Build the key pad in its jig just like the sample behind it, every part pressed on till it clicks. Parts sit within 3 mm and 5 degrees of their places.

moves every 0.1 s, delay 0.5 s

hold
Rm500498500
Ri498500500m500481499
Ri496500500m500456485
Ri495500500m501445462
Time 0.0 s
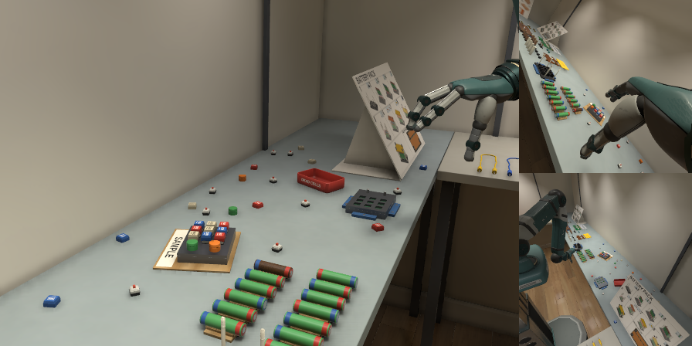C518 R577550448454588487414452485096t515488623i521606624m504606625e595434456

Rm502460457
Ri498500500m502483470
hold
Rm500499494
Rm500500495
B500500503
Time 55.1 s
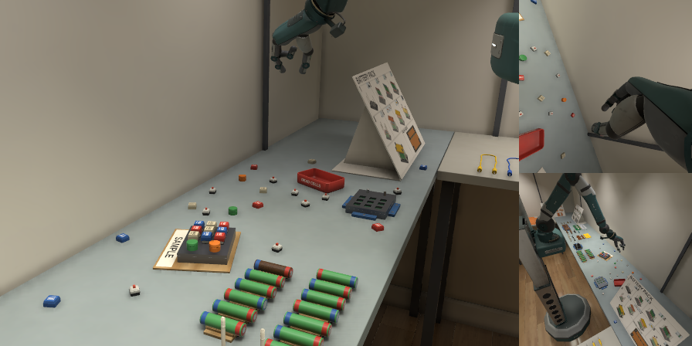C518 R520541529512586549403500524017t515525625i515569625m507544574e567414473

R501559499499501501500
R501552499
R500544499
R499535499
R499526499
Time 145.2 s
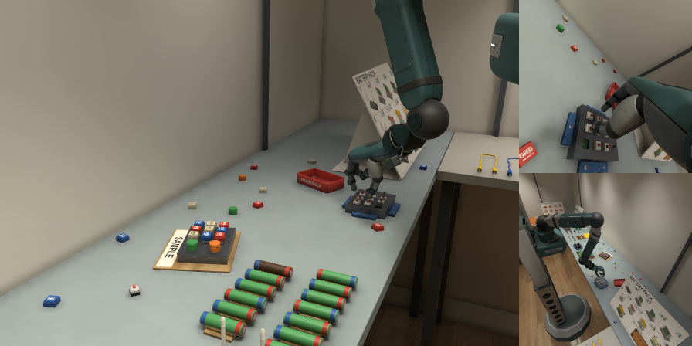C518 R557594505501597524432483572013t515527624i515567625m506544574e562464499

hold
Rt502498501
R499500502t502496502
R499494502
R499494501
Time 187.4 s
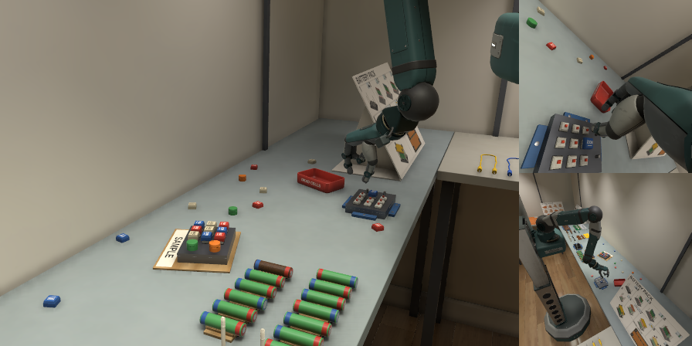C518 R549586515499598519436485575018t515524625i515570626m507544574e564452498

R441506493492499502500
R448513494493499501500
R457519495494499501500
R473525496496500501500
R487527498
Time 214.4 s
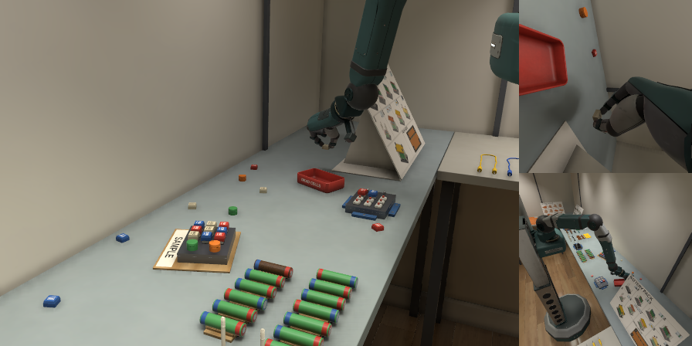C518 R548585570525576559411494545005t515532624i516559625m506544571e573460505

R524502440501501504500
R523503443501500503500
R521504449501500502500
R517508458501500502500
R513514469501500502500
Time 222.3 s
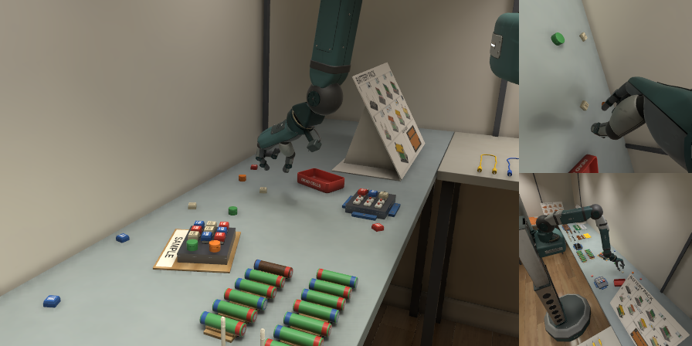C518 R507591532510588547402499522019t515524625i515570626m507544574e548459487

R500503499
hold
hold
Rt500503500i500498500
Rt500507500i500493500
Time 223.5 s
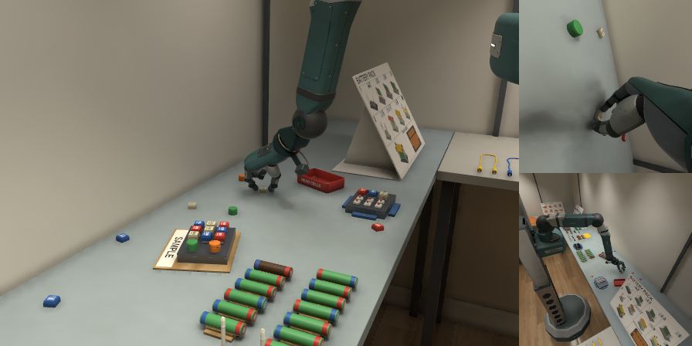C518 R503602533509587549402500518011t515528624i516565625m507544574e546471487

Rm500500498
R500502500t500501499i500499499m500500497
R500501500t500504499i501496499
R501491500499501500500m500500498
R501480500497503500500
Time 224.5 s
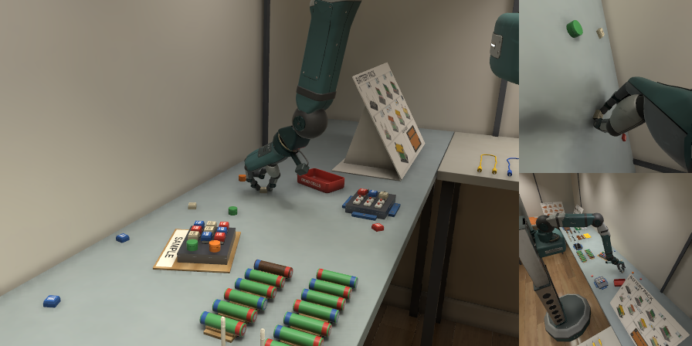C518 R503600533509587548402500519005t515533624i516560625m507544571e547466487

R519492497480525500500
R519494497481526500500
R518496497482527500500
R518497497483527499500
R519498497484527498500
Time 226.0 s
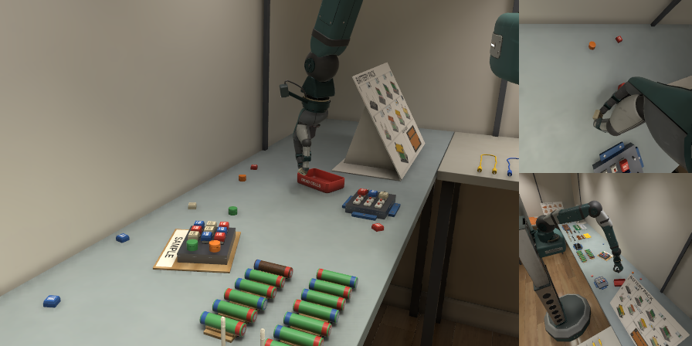C518 R528586523497584446495554584005t515533624i516560626m507544571e560449494

R518500492491529488500t501503499i500497499m500500499
R517500492491528487500
R517500492492527486500
R517500491493527485500
R517500490493526483500
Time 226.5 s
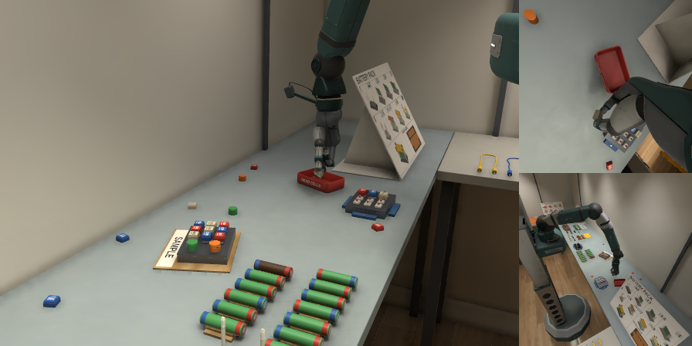C518 R539587519475574437551565556005t515533624i516560626m507544571e563451497

R518500491494525483500
R518500491495524482500
R518500490495523481500
R518501490495522481500
R519503490496520481500
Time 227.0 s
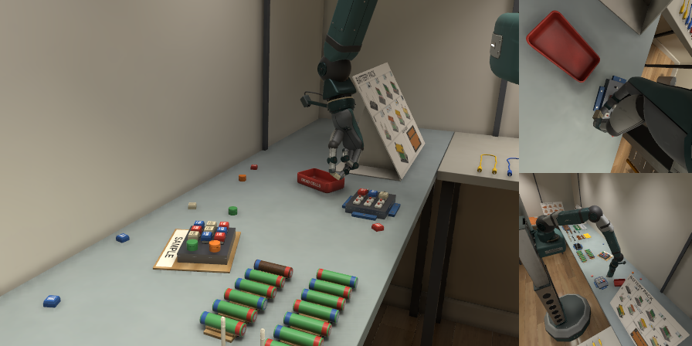C518 R547586515464573442583554516005t516533624i516560625m507544570e566455500

R518507491497518482500
R515511492497515484500
R509513495498510488500
R503513498499506493500
R501508499500502496500
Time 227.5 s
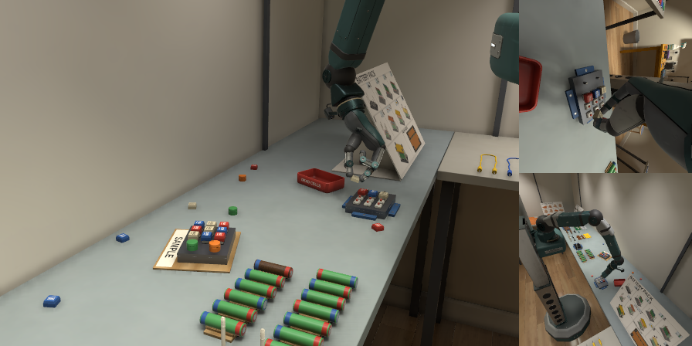C518 R557587511467580451594522473005t516533624i516560625m507544570e568460502

hold
R500500500500500500500
hold
hold
R500502500
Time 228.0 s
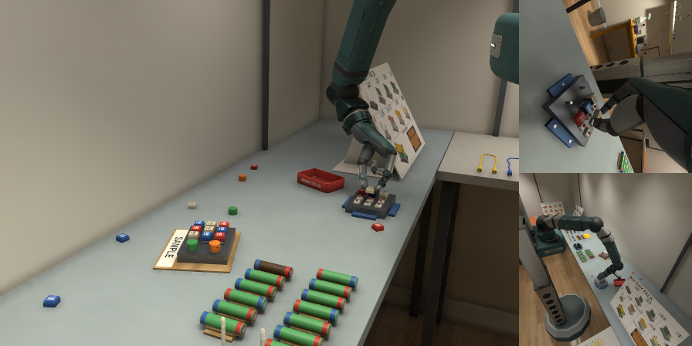C518 R563593508475585454588500453005t516533624i516560625m507544570e569469504

R500504500
R500505500
R500505500
hold
Rt500502500
Rt500501500i500499500
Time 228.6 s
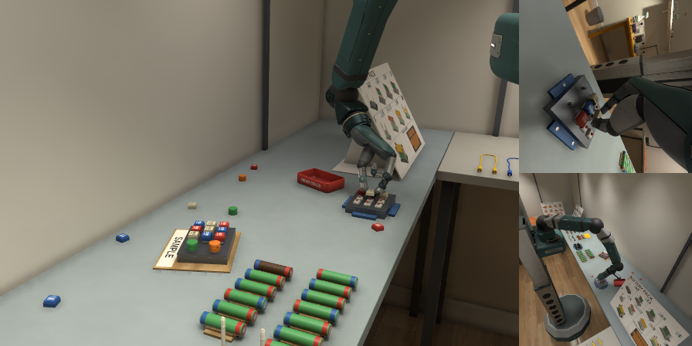C518 R563594508475585454588500453005t516533624i516560625m507544570e569470504

Rt500499500i500501500
Rt500497500i500504500
Rt500496500i500504500
Ri499504500
Rm500500502
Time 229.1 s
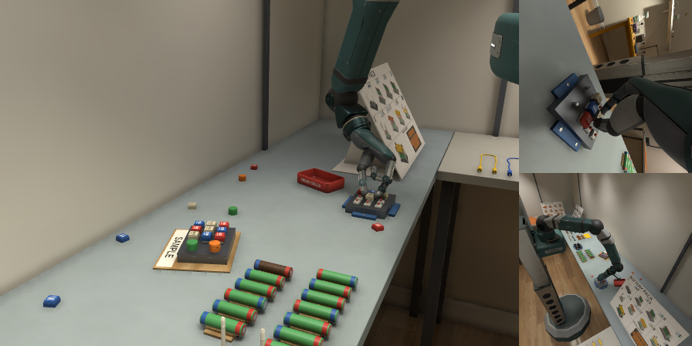C518 R563595508475585454588500453005t516532624i516560625m507544570e569471504

Ri500502500
Ri500501500
Rm499500502
R500498500501501499500t500499500i500501500
R500493498502503496500
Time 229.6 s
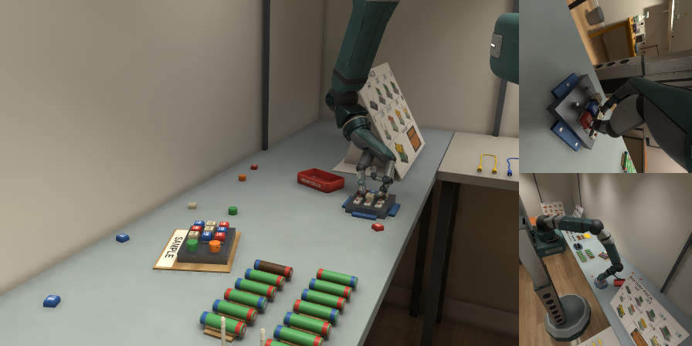C518 R563595508475585454588500453011t515528624i515565625m507544571e569471504

R500488497504506493500
R502489494507512486500
R503494492509517481500
R503499491510518480500
R503501492509515482500
R502501495505509489500
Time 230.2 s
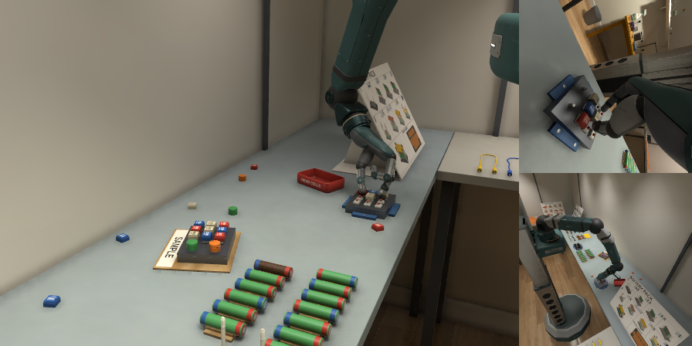C518 R563593507478588458586497448013t515528624i515566625m506544574e568468503

hold
hold
R501500500500500500500
hold
R500503500
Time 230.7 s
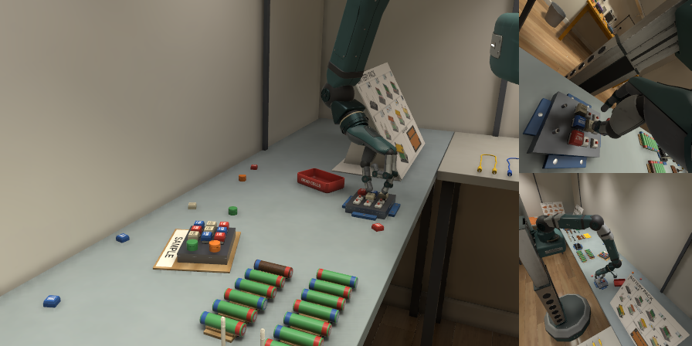C518 R566592504498597475565483426013t515527624i515566625m506544574e565466502

R500506500
R500507500
R501510499
R501512499500500500500t500498501
R501514498t501496501
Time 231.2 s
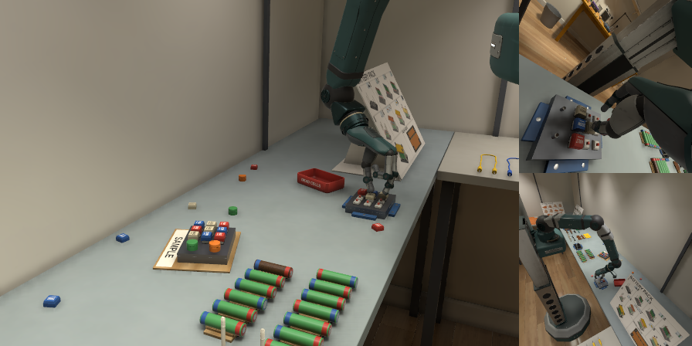C518 R566592504498597475565483426013t515528624i515566625m506544574e565467502

Rt502494502
R501511496t503492503
R501503495t504491503
R500495495t505490503
R499495497
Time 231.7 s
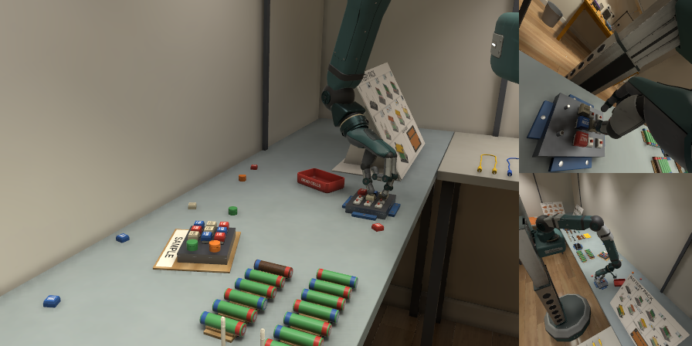C518 R566594505497597477565485425008t513532622i515566625m506544574e566467502

Rt502496501
R500499500t499502500
Rt498504499
R500498500500499501500t498500499i500504500
R497490499500496504500
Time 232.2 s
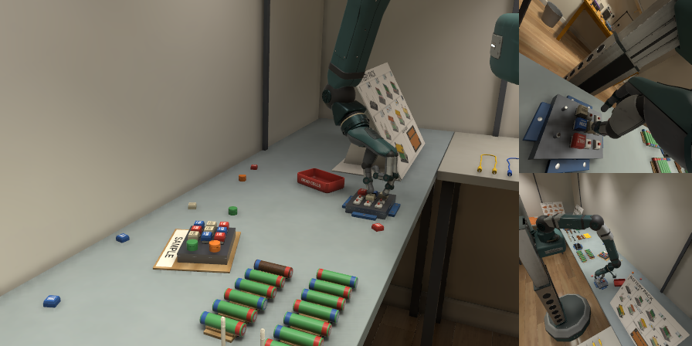C518 R566592504497597476565484426017t517524625i515566625m506544574e565466502

R492482498500492507500m500499501
R483481495500486511500
R475485492500481514500
R469490490500477516500
R468494491499475517500
R468498492499474518500
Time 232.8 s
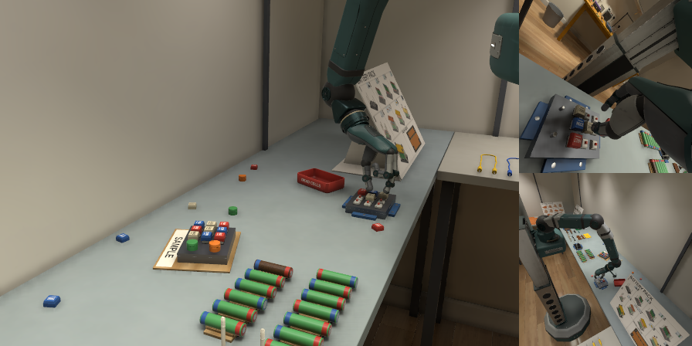C518 R565589504495597476568486428018t515524624i516570625m506544574e565460500

R469500492499473518500
R470501492500473518500
R471501493500473518500
R472501494500472517500
R472501494500472516500
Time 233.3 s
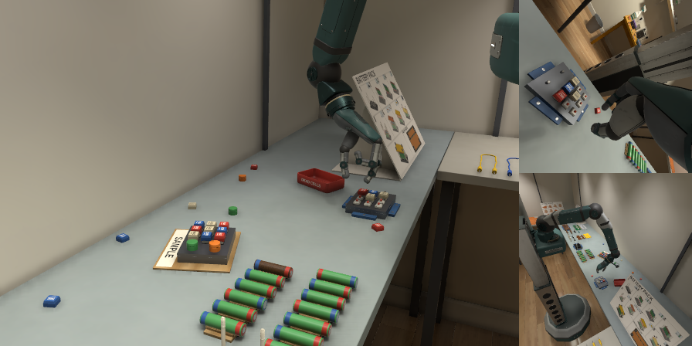C518 R549583499478593470591509460018t515523624i516570625m506543575e556450492

R472501494501471516500
R472500494501470515500
R472500494502470514500
R472500494502470514500
R472500494503470513500
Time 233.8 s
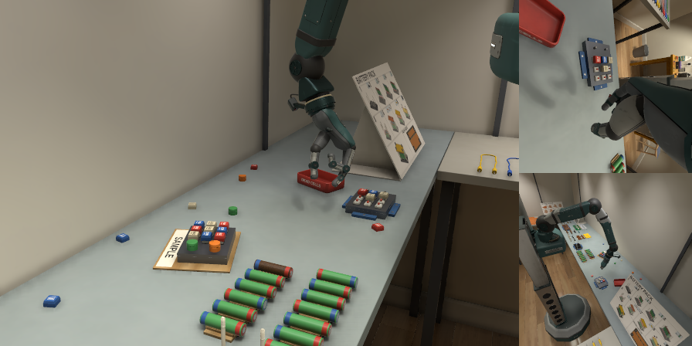C518 R531583494469583454590542515019t515523624i516570625m506543575e550446484

R472500494504470513500
R473500493504469512500
R473500493505469511500
R472500492506469511500
R472499492507469511500
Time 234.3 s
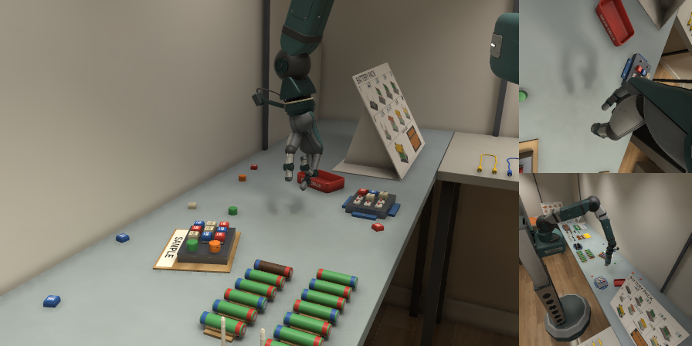C518 R517583490477578441559559555019t515523624i516570625m506543575e545445478

R472499491507469510500
R472499491508469509500
R472499490509469509500
R472499490510469509500
R472499489511469509500
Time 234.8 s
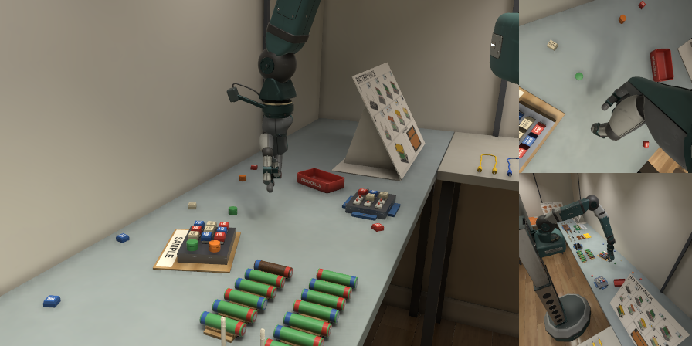C518 R502583486495580440505560580019t515523624i516570625m506543575e540445471

R473499488511470508500
R473499488512470508500
R472499488513470507500
R472499487514471507500
R472499487515472508500
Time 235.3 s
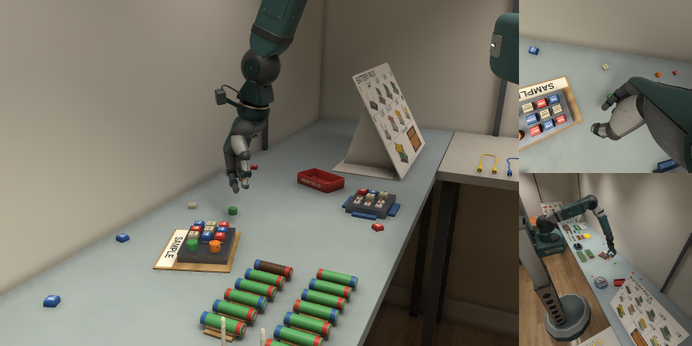C518 R486583482514591460444540572019t515523624i516570625m506543575e536447465

R472500487516472508500
R472500487517472507500
R472501486517473507500
R471502486518474507500
R470504486518475507500
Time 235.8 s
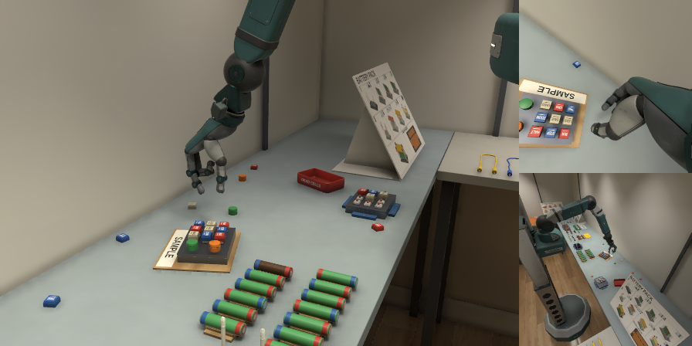C518 R473583477515598489411519542019t515523624i516570625m506543575e532449458

R469505486519476507500
R469508486519477507500
R469512486519479508500
R471518487518481507500
R475524489517483507500
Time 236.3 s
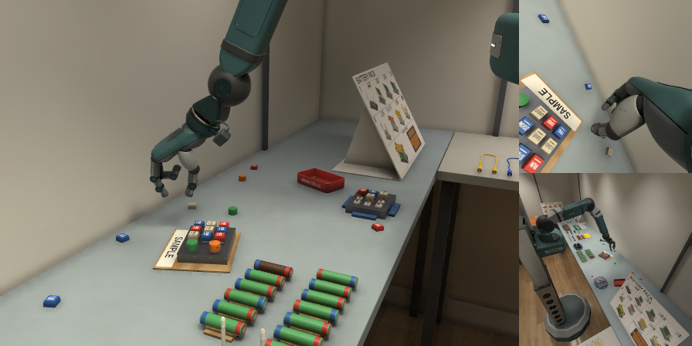C518 R457583472499597526400500495019t515523624i516570625m506543575e527456450

R482528491515487506500
R491530495511491505500
R497526497506495503500
R499520498502498501500
R500510499
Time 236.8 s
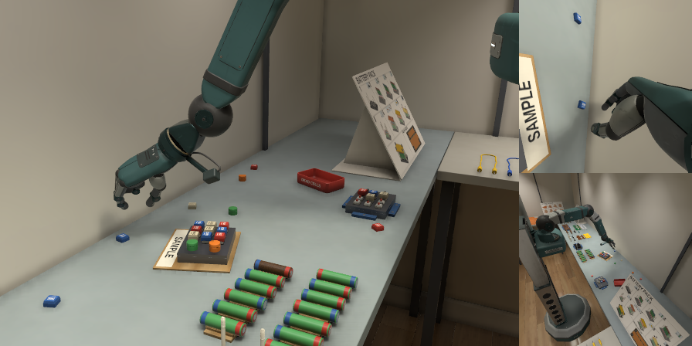C518 R439589466473581552410498456019t515523624i516570625m506543575e524473444

hold
R500500500
hold
Rt500502500
Rt500505499i500496499m500500498
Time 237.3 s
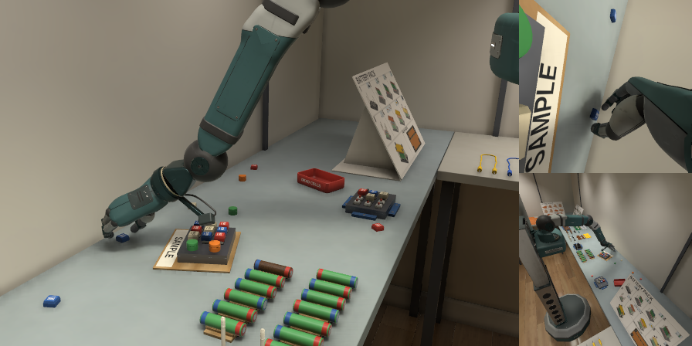C518 R435602465462571559416500446019t515523624i516570625m506543575e525488443

Rt500505500i500496500m500500499
Rt500510500i500489500
Rt500501500i499500500
Rt500504499i500497499m500500498
Rt500504500i500495500m500500501
Rt500503500i500497500
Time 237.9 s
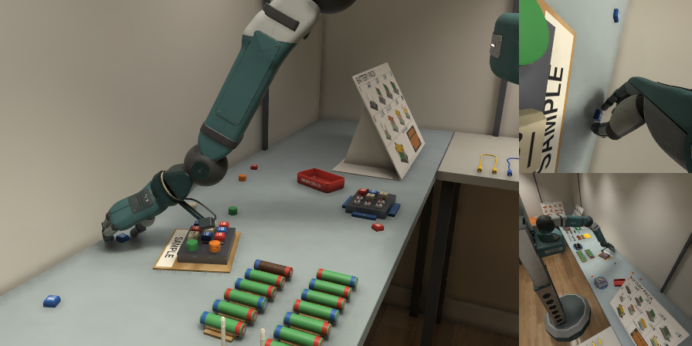C518 R435602465462571559416500446015t515526624i516568625m506543574e525489443

Rt500500501
Rt500502499i500498499m500500499
R500500500499500499500m500500497
R499500500496503497500t500504499i500496499
R499500501492506495500m500500497
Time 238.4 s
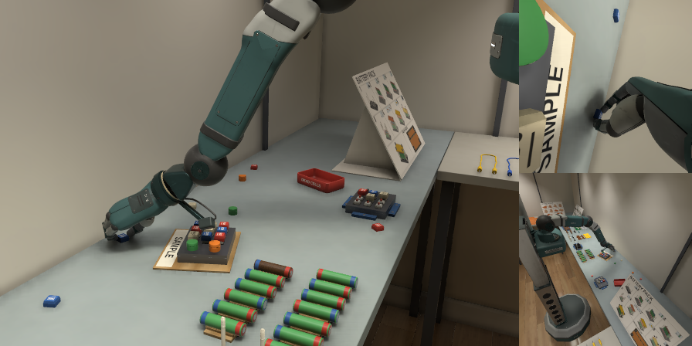C518 R435602465462571559416500446005t515533624i515562625m506543573e525489443

R499499501490508494500m500500497
R499499501489508494500
R498499501489509495500m500500498
R498500502490509495500t501503499i500498499
R499500501494505497500t500501500i500499500m500500501
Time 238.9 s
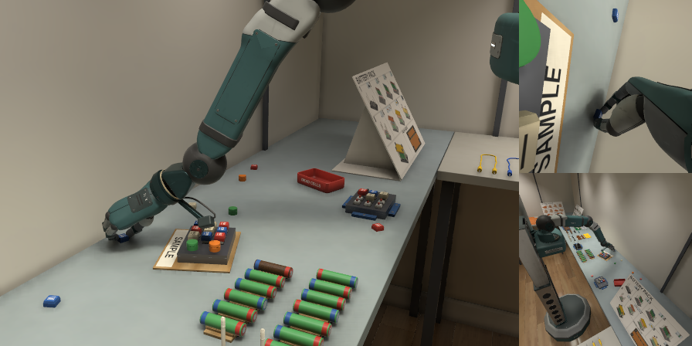C518 R435602465467576556414500450004t515533624i515561625m506543571e525488443

Rt500499500i500501500m500500501
Rt500497500i500503500
R500500500500500500500t500496500i500504500
hold
Rt500497500m500500502
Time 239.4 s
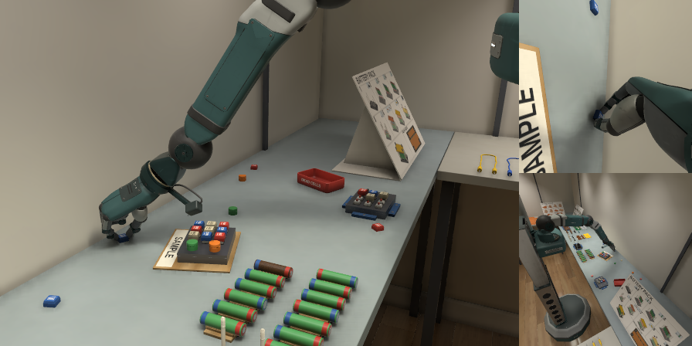C518 R434602465481587546407500462004t515533624i515561625m506544569e525487444

Ri500501500
Ri500501500m500500502
Rm500500502
Rt501499500m500500502
R500499500m500500502
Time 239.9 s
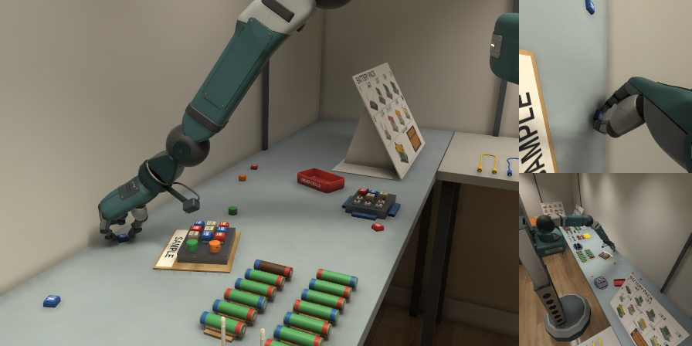C518 R435602465482587545407500463011t514528624i516566625m506544571e525487444

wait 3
R502502499513489507500
R504503498524481513500t500505500i500496500
R505502498518486510500
R502500499507495504500i500496500
Rt500504500i500496500
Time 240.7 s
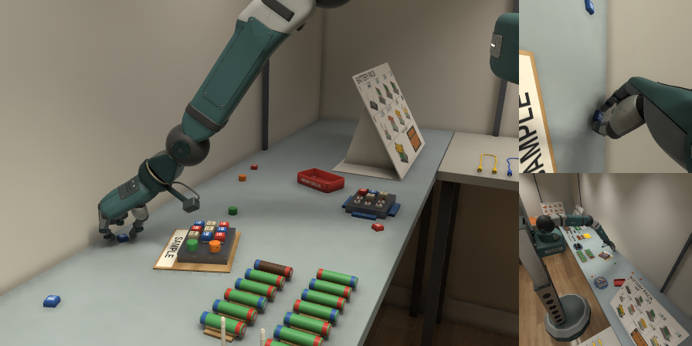C518 R435602465482587545407500463013t515527624i516567625m506543574e525487444

Rt500504500i500496500
Rt500501500i500499500
R500500500t500501499i500498499m500500499
R500502500t500503499i500496499m500500498
Rm500500497
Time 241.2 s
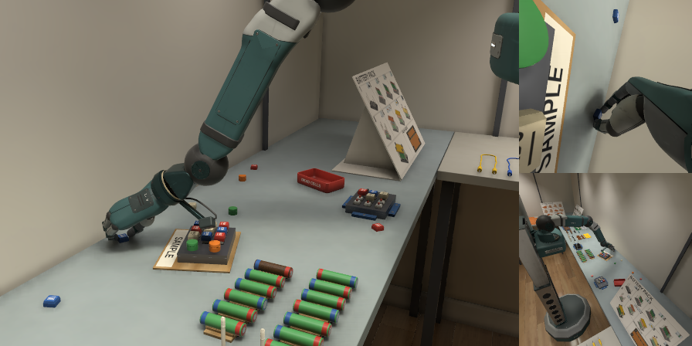C518 R435602465462571559416500446006t515532624i516562625m506543574e525488443

R501492500
R504483502
R516482507500502500500m500500499
R529490512500503500500
R530501513500503500500
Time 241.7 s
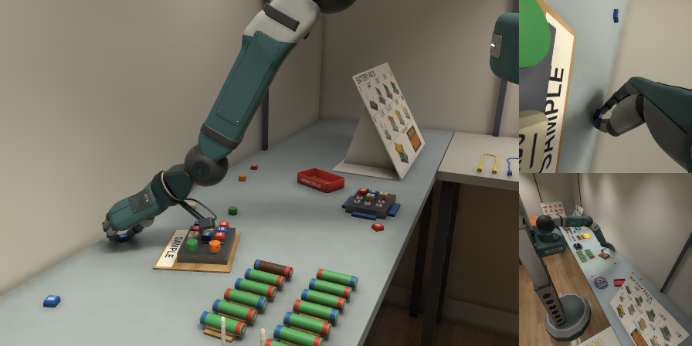C518 R435602465462571559416500446004t515533624i515560625m506544572e525489443

R523511511
R512515506500501500500
R504514503
R501508502
hold
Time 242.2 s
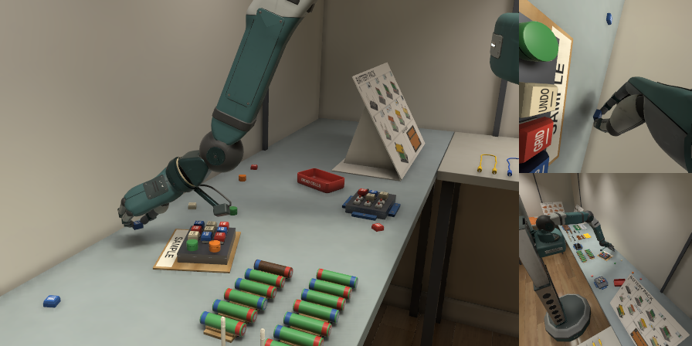C518 R446598469464571560414499449004t515533624i516560625m506544571e525478446

hold
hold
R499500501495503497500t501504499m500500499
R499500501490507494500t501505499
R498499501487509493500i500496499m500500498
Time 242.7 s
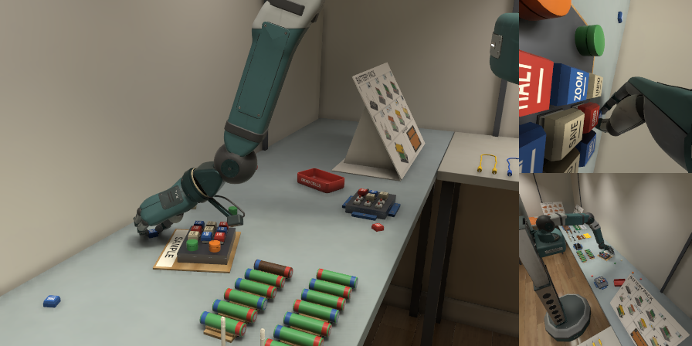C518 R448602470464571561414500450004t515533624i516560625m506544571e525482447

R498499501487510494500
R498499502488510495500
R499500502489510495500
R498500501489511496500
R498500501489511497500
R499500502489512497500
